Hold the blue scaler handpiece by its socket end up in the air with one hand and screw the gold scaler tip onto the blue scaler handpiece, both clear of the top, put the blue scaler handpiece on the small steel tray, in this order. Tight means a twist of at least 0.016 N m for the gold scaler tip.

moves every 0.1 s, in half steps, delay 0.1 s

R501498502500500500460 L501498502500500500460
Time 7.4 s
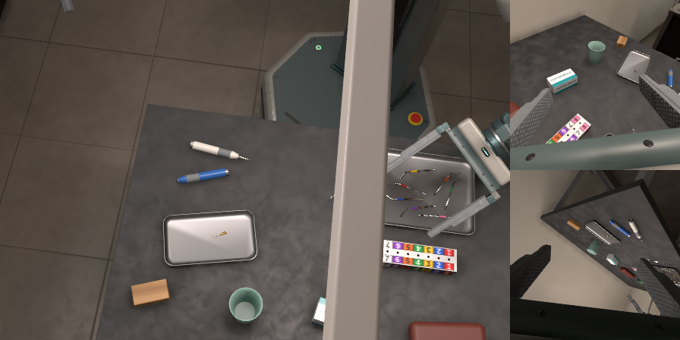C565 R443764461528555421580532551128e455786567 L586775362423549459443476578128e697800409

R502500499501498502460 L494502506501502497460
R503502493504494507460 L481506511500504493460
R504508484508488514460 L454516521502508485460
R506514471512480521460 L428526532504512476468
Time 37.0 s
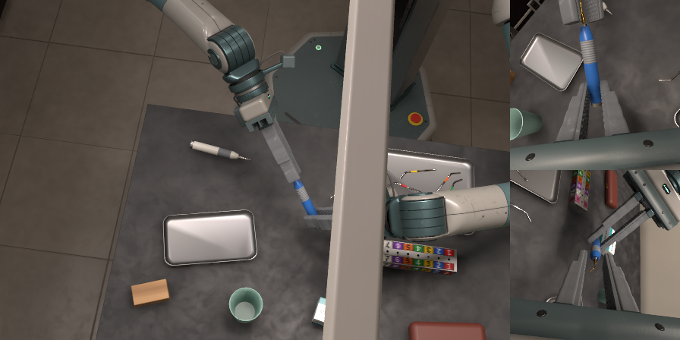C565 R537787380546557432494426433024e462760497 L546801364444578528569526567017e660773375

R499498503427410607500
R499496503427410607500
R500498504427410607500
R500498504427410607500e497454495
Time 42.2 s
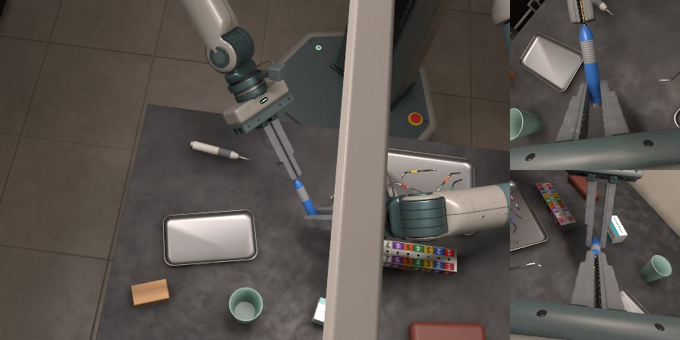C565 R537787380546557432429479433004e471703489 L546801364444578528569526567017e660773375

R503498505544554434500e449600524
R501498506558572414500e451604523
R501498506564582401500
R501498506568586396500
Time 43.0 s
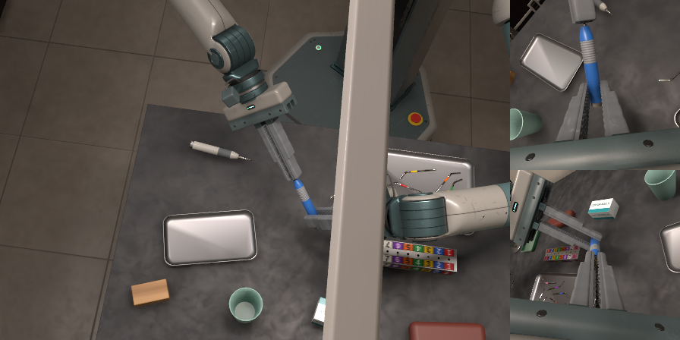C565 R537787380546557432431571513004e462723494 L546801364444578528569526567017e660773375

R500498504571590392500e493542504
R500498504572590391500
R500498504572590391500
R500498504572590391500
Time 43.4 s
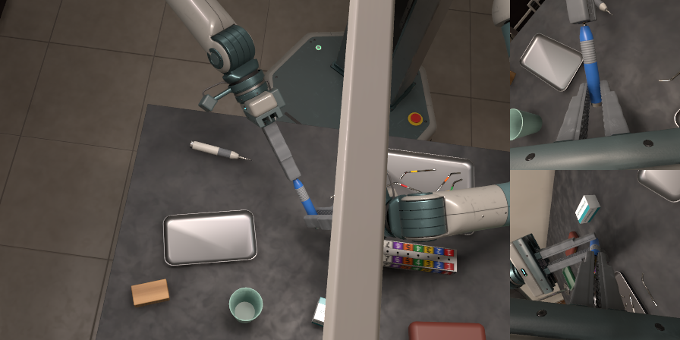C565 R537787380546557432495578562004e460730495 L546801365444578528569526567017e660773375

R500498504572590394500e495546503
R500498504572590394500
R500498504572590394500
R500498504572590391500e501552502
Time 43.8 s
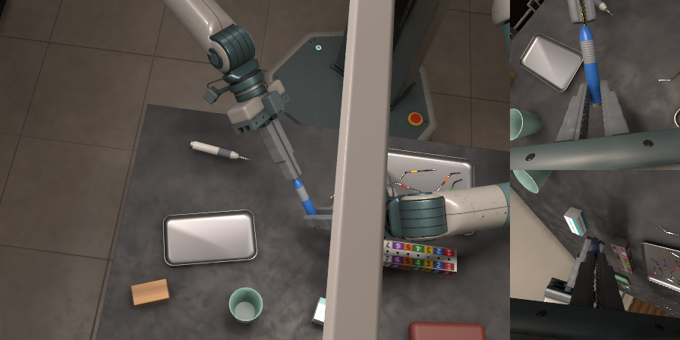C565 R537787380546557432569526568004e459739496 L546801365444578528569526567017e660773375

R500498504572590391500
R500498504572590391500
R500498504572590394500e504546500
R500498504572590394500
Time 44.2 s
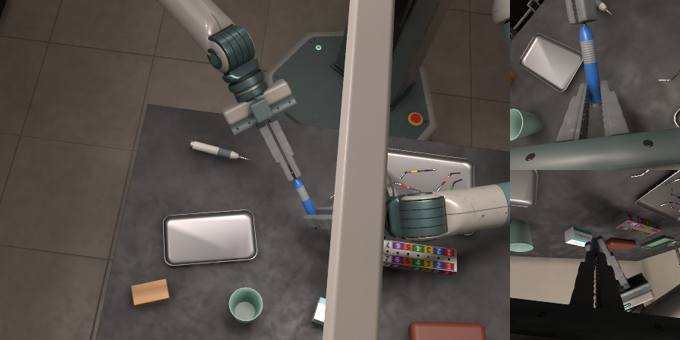C565 R537787380546557432589466532004e459745497 L546801365444578528569526567017e660772375

R500498504572590394500
R500498504572590391500e507548500
R500498504572590391500
R500498504572590391500
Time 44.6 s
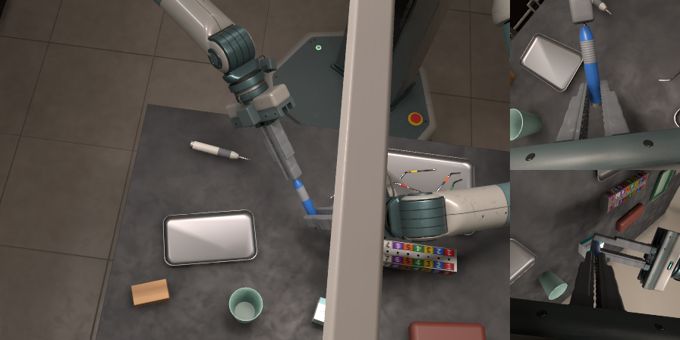C565 R537787380546557432556422472004e460752497 L546801365444578528569526567017e660773375

R500498504573590393500e511544498
R500498504572590394500
R500498504572590394500
R500498504571590392500e515550498
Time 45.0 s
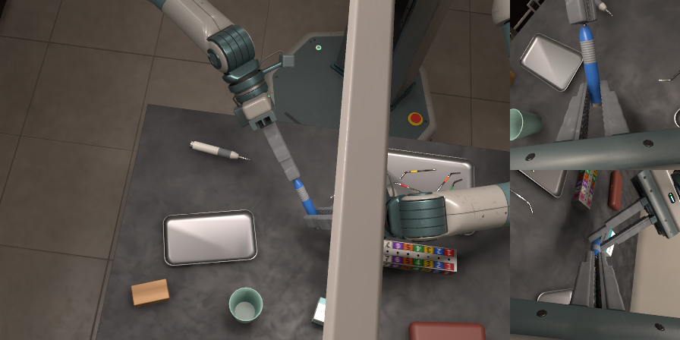C565 R537787380546557432487429431004e461759497 L546801365444578528569526567017e660773375

R500498504568584399500
R500498504549560426500
R500498504528534457500
hold
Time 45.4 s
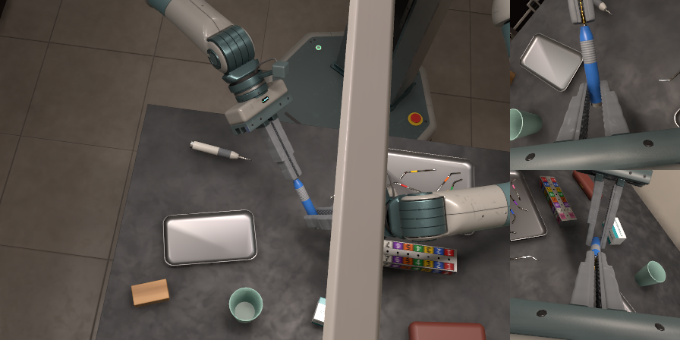C565 R537787380546557432432473431004e463766497 L546801365444578528569526567017e660773375

hold
hold
hold
R500496504500500500520
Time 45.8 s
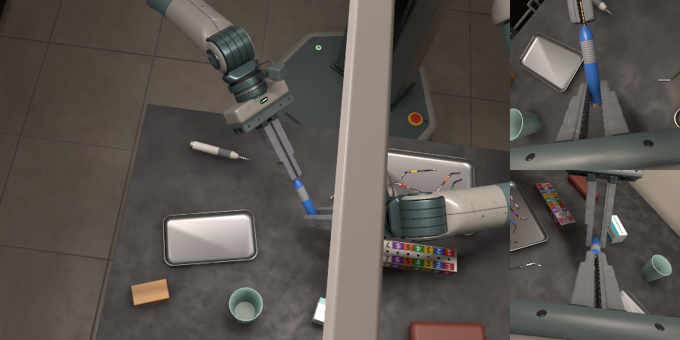C565 R537787380546557432428479433004e464767497 L546801365444578528569526567017e660773375

hold
hold
hold
R501498502495494508500
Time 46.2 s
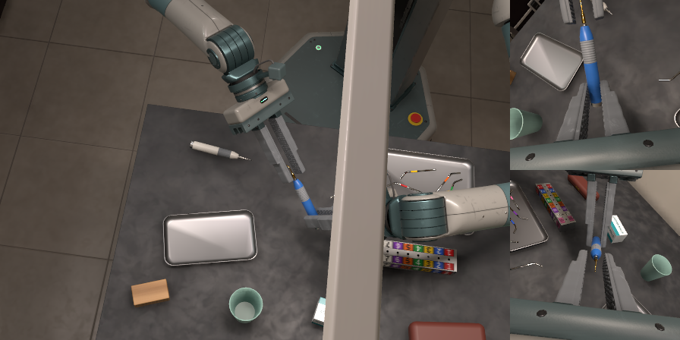C565 R537787380546557432428479433024e464767497 L546801364444578528569526568017e660773375

R501498502477470535500
R501498502456444566500e490466499
R500498504440424590500
R499496503432416601500
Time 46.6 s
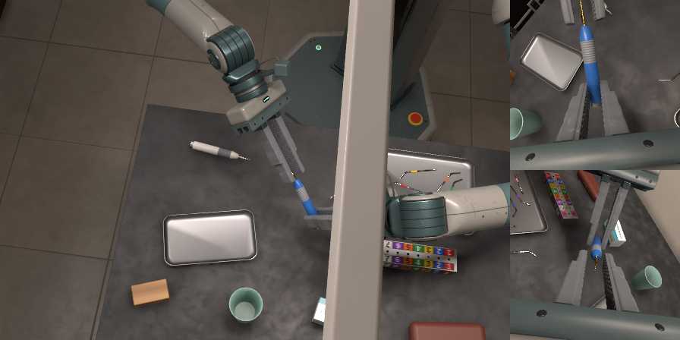C565 R537787380546557432446457427024e463765497 L546801364444578528569526567017e660773375

R500498504427412604500e487450501
R499498503428410606500
R499498503427410607500
R499498503427410607500
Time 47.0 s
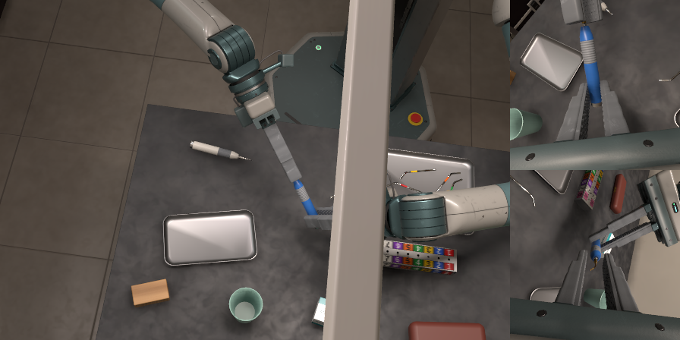C565 R537787380546557432514420442024e461758497 L546801364444578528569526567017e660773375

R500498504427410607500
R500498504427410607500e495454496
R500496504428410609500
R500498504429410608500
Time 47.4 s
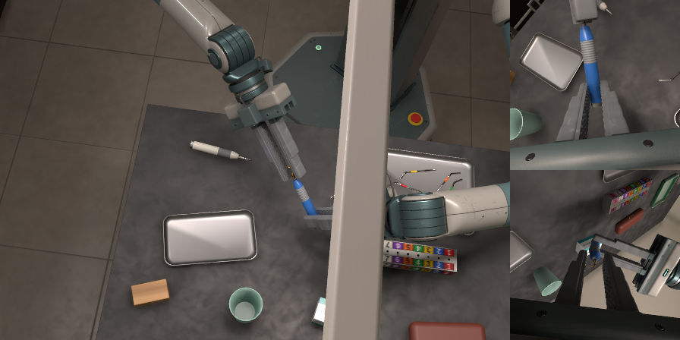C565 R537787380546557432575434495024e460751497 L546801364444578528569526567017e660773375

R499496503429410608500
R499498503428410606500e500456496
R499498503427410607500
R500498504427410607500
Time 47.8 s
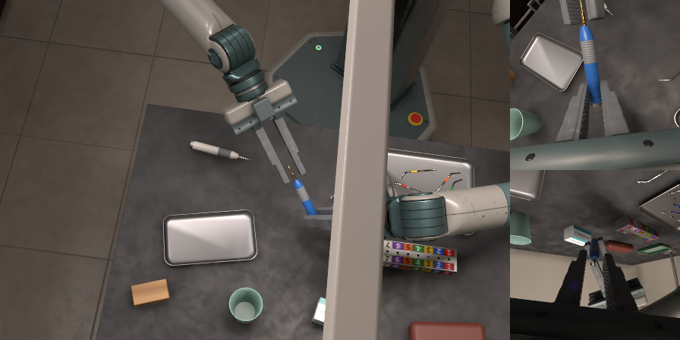C565 R537787380546557432586491551024e459743497 L546801364444578528569526567017e660773375

R500498504427410607500e503452493 Le495500499
R502498503429410608500
R502498503429410608500
R502496503428410609500
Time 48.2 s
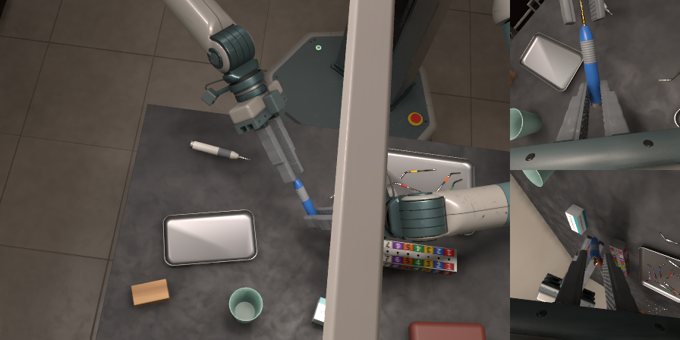C565 R537787380546557432540555573024e459736496 L546801364444578528569526567017e660772375

R500498504427410607500
R500498504427410607500
R500498504428410606500
R499496503429410608500
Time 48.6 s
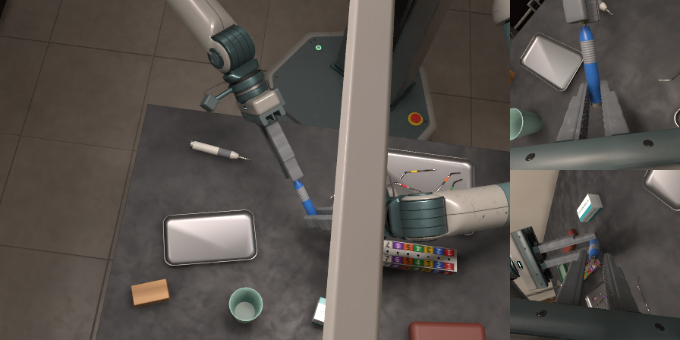C565 R537787380546557432468582547024e460730495 L546801364444578528569526567017e660772375

R499498503428410609500e516446488
R500498504428410609500
R502498503428410609500
R500498504430414605500
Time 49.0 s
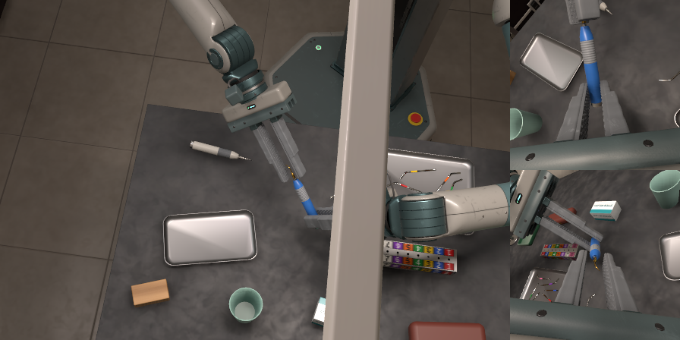C565 R537787380547557432417555489024e462722494 L546801364444578528569526567017e660772375

R500498504438424591500
R500498504448436576500
R503498505458446565500e532444479
R503498505465456554500e536436478
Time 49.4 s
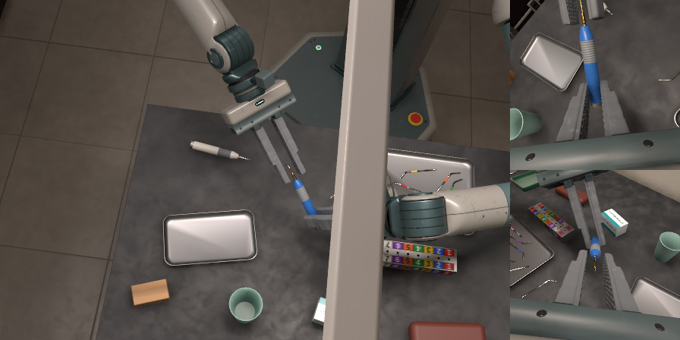C565 R537787380547557432417502445024e464715493 L546801364444578528569526567017e660772375

R503498505475472536500
R503498505486484520500e519472489
R501500506
hold
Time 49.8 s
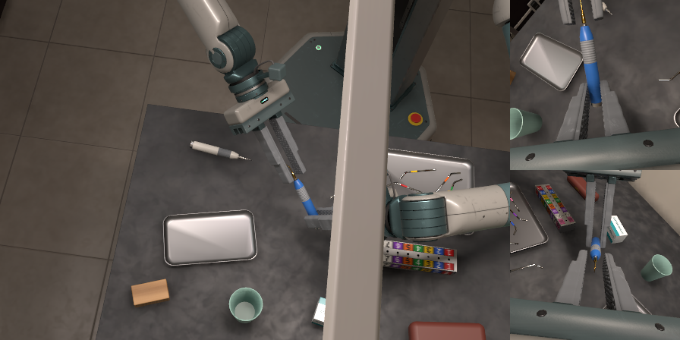C565 R537787380546557432428479434024e467709491 L546801364444578528569526567017e660772375

hold
hold
R503500505500502500476
hold
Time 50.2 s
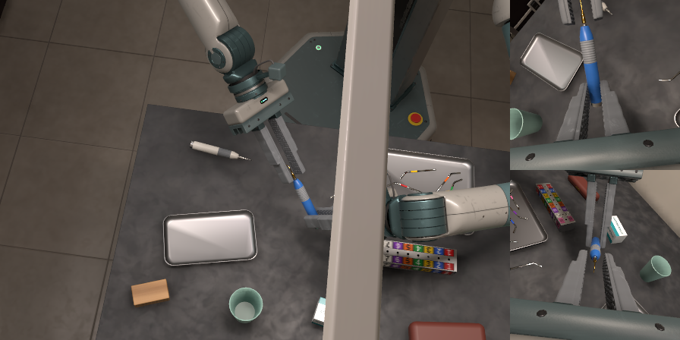C565 R537787380546557432429478433024e469707491 L546801364444578528569526567017e660772375

hold
hold
R503498505507510489500
R503498505526534458500
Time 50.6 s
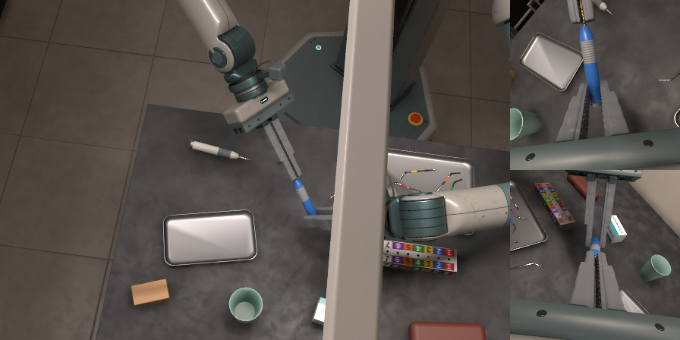C565 R537787380546557432428479434004e467709491 L546801364444578528569526567017e660772375

R503498505548558429500
R501498506563576406500
R501498506568584396500
R503498505570588395500
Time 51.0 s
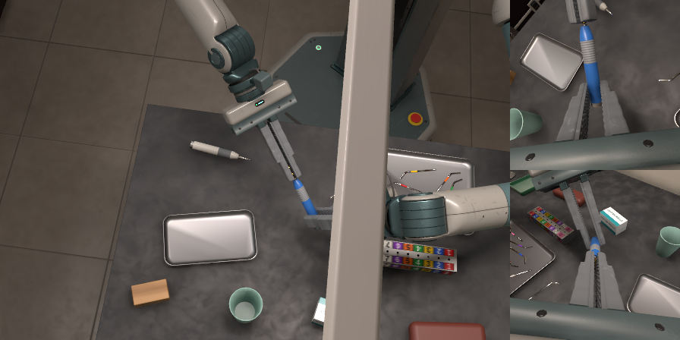C565 R537787380546558433412521458004e465714492 L546801364444578528569526568017e660773375

R503498505572590394500
R503498505572590394500
R500498504571590392500
R500500504571590392500
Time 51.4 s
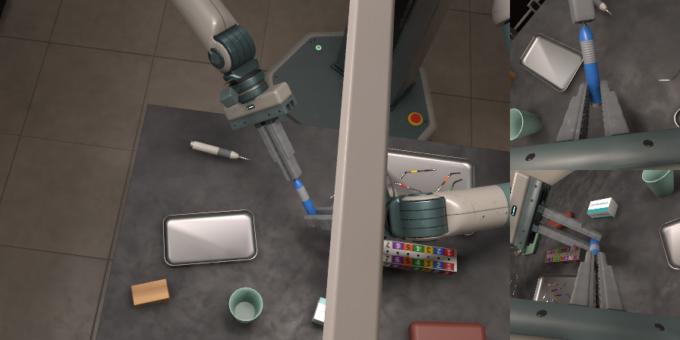C565 R537787380546558433433572516004e463720494 L546801365444578528569526567017e660773375

R500498504571590392500
R500498504571590392500e491550505
R502498503571590392500
R502498503572590391500
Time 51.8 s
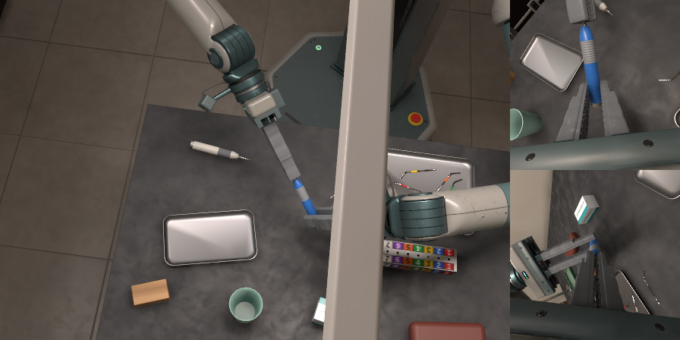C565 R537787380546557432507574567004e460730495 L546801365444578528569526567017e660772375

R500498504572590391500e493552504
R500498504572590391500
R500498504572590394500
R500498504572590394500e499546503
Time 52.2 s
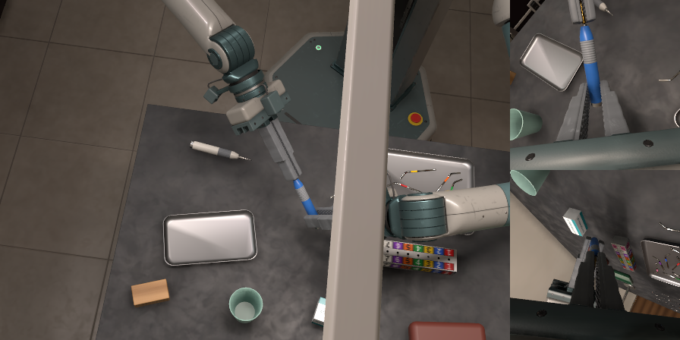C565 R537787380546557432565530570004e459736496 L546801365444578528569526567017e660772375

R500498504572590394500
R500498504572590391500
R500498504572590391500e504550500
R500498504572590391500
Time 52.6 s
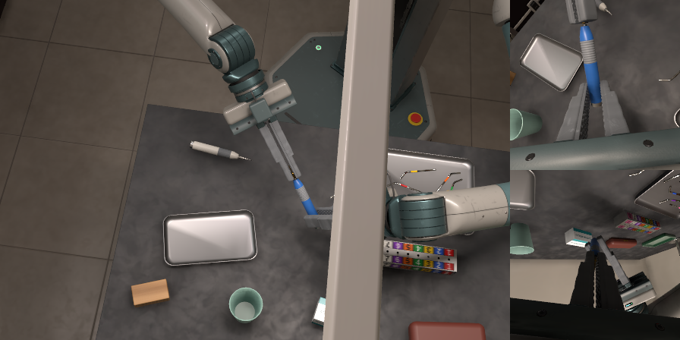C565 R537787380546557432588464530004e459743497 L546801365444578528569526567017e660772375

R500498504573590393500
R500498504573590393500e508546498
R500498504572590394500
R500498504572590394500
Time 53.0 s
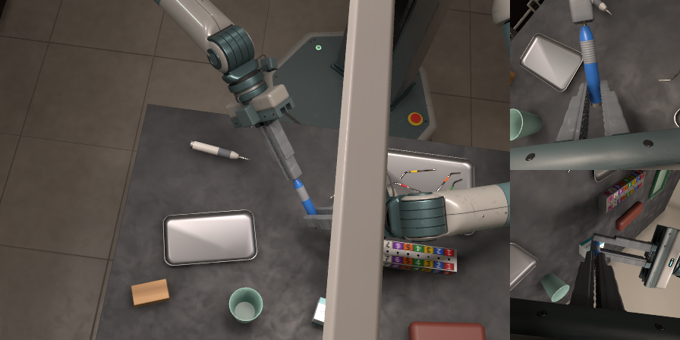C565 R537787380546557432553421469004e460751497 L546801365444578528569526567017e660772375

R500498504572590394500e511546498
R500498504572590391500
R500498504572590391500
R500498504572590391500e513546499
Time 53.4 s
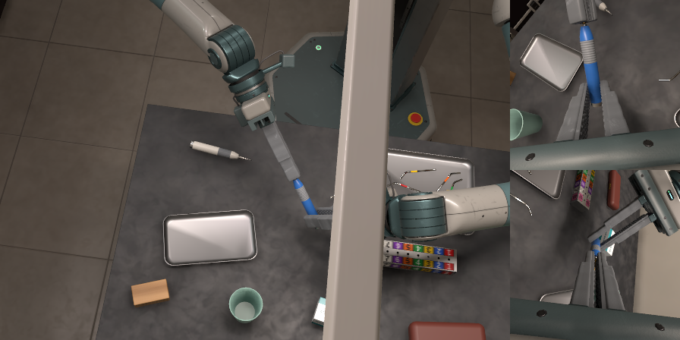C565 R537787380546557432474436428004e462760497 L546801365444578528569526567017e660772375

R500498504564580405500
R500498504544554434500
R500498504525530464500
hold
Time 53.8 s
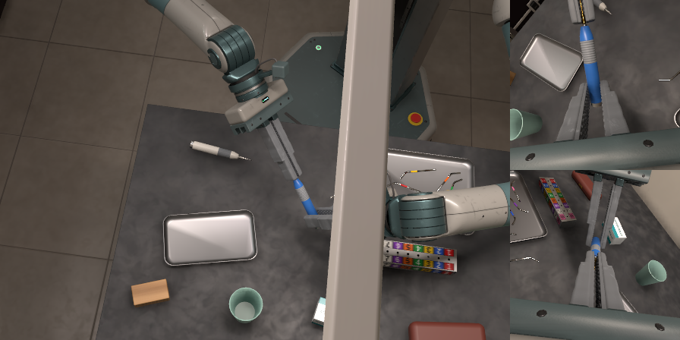C565 R537787380546557432432474432004e463764497 L546801365444578528570526567017e660772375

hold
hold
hold
hold
R500498504500498500520
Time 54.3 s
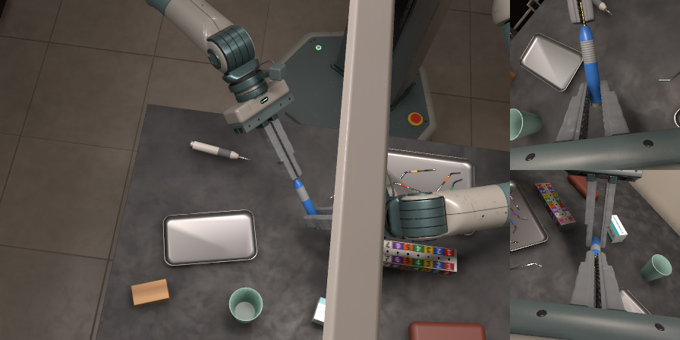C565 R537787380546557432428479434004e463765497 L546801365444578528569526567017e660772375

hold
hold
R499496503
R499496503491490512500
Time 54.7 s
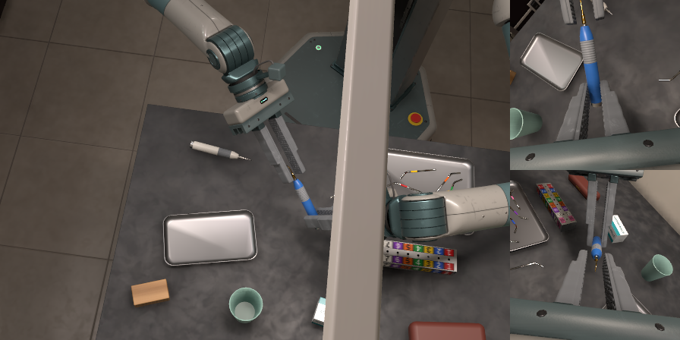C565 R537787380547557433429479433024e463765497 L546801364444578528569526568017e660772375

R501496502471466541500
R501498502452440571500e492468498
R501498502437422594500
R499498503431414602500
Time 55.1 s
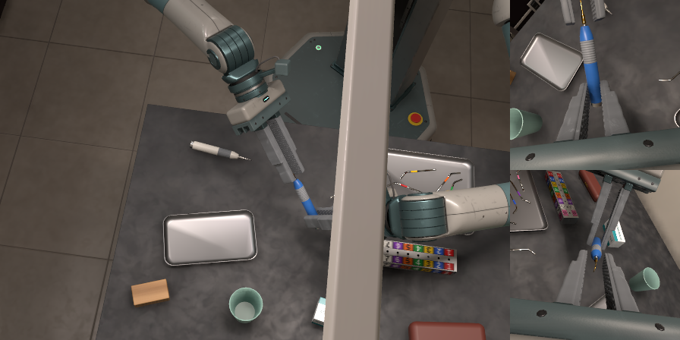C565 R537787380546557432449455427024e463764497 L546801364444578528569526567017e660772375

R500498504428412606500e488452500
R499498505428410606500
R499496503427410607500
R499496503427410607500e493454497
